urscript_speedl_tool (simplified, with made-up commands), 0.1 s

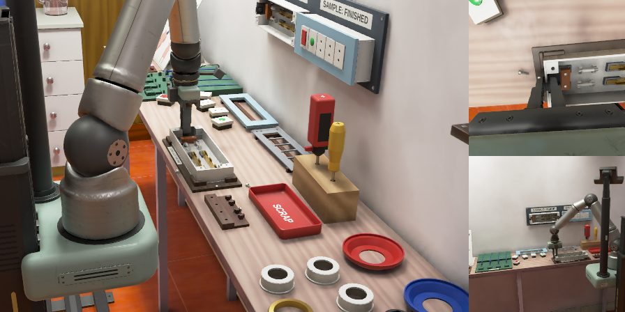R -110 576 1489, 0 100 0, 32 0 -95, 11. Base. Camera 619, 1 40 92, 100 -3 0

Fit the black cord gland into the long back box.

speedl(in_tool([0.000, 0.000, 0.000, 0.00, 0.00, 0.00]), a=5)
rq_move(195)
set_base([0.000, 0.000, 0.00])
